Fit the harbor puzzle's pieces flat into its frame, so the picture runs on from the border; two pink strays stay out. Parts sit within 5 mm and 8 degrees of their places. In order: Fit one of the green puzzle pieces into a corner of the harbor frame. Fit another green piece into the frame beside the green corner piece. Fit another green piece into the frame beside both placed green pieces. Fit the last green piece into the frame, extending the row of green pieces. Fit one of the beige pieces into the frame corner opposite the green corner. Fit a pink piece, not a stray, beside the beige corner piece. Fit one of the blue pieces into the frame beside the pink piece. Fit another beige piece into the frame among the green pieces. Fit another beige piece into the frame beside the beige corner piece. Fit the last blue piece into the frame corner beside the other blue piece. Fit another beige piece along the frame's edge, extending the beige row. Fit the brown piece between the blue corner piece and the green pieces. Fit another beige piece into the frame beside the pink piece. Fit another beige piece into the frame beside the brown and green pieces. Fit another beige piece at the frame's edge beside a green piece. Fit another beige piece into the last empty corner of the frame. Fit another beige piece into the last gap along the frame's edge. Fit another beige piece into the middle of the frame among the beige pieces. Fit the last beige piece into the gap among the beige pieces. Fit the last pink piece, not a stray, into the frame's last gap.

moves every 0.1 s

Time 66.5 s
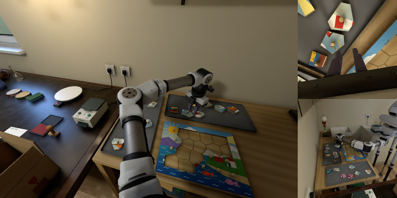C539 R565625376500600499554499416027e486569332

R497507530
R499506517501501500500
hold
hold
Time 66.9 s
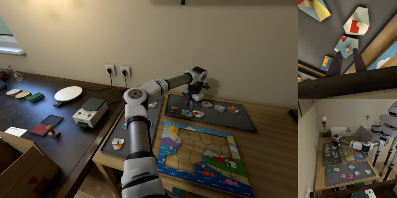C539 R564627384500600500553500415027e490570333

hold
hold
R500511500
R499522500
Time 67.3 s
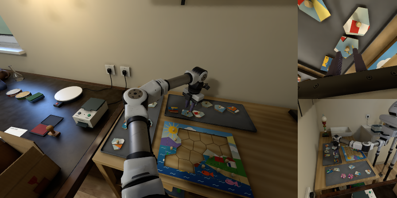C539 R564628384500600500553500415027e490571333

R499526500
R499520500500500500473
R500511500
hold
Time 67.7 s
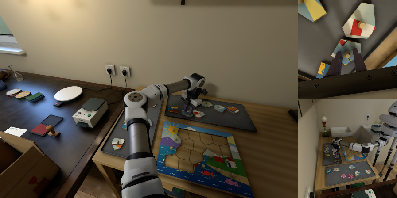C539 R564636384500600500553500415027e489575333

R500501500
hold
hold
hold
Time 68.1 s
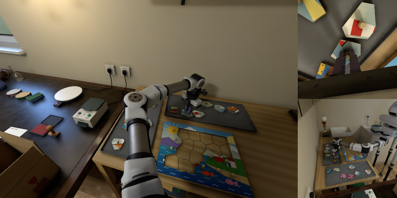C539 R564636384500600500553500415011e489575333

hold
R500498500
R500490500
R500480499500501500500
R497472493500507500500
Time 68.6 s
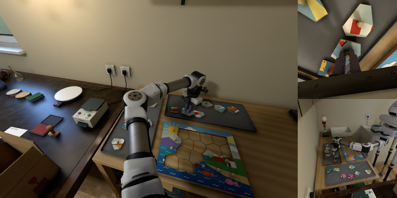C539 R564631384500600500552500415011e489573333

R494470485500515500500e488490497
R490478474500526500500e477494494
R486488465500536500500
R483495457499543501500
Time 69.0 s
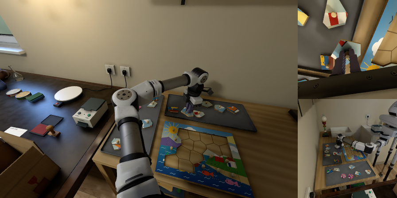C539 R559623373500600501515501401011e481570331

R482497453499547501500
R481501451499550500500
R481503452499549500500
R483504457499544500500
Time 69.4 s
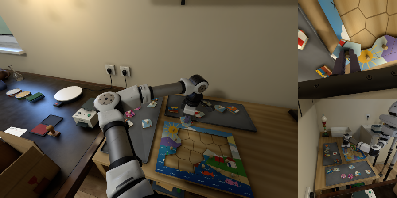C539 R552623354500600501450501413011e468570326

R487506464499537501500
R491514474499526500500
R494521484499517500500
R497517492499508500500
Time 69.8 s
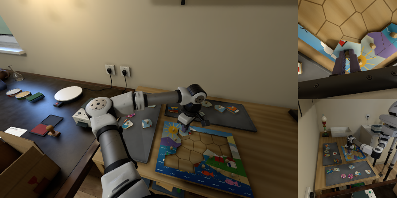C539 R549629344500600500424500435011e461573323

hold
hold
hold
R500505500
R500509500
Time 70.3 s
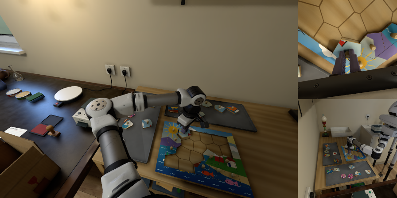C539 R549631344500600499424500435011e461575323

R500511499
R500508500
R499506501
R498504502
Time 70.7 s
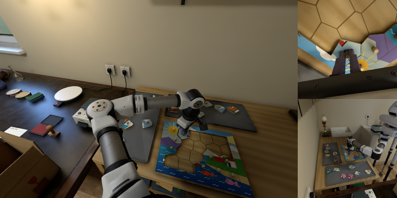C539 R549634344500600499424500435011e461576323

R498503501
hold
hold
hold
R500500500501500500516
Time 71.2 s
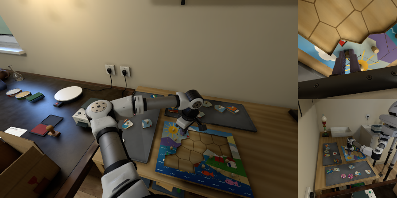C539 R548635344500600499424500435011e460577323

hold
R500500500500500500500
hold
hold
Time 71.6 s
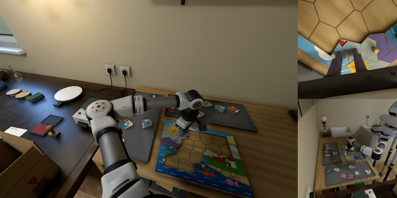C539 R548635344500600500424500435027e460577322

hold
R500494500
R500483500
R498476505
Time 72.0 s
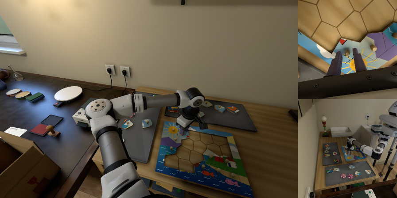C539 R548631344500600500424500435027e460575322

R494477514501500501500
R488483527
R482488541501501501500
R477492553502501502500
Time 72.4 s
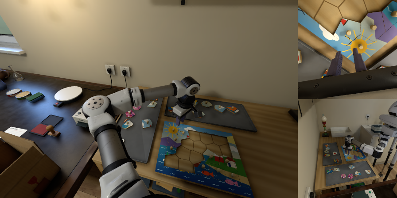C539 R543624357499600501423500436027e460571322

R474495560503501502500e502499501
R473496564503501502500e507500504
R472498565503501502500e512500507
R472499565503501503500
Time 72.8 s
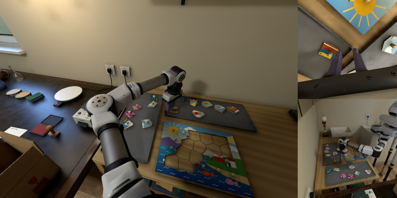C539 R531623382496600504423499437027e462571323

R472501565503501503500
R472502566504501502500
R472505566504501502500
R474506561503501502500
